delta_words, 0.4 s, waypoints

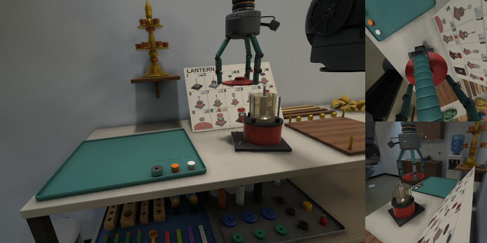R 186 71 617, -1 100 1, -39 -2 92, 118. Base. Camera 286, -2 30 95, 100 7 0

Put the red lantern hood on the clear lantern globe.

R right 10 up 6 near 2 tipnear 1 ccw 1 tipright 1 close 7 B500500500
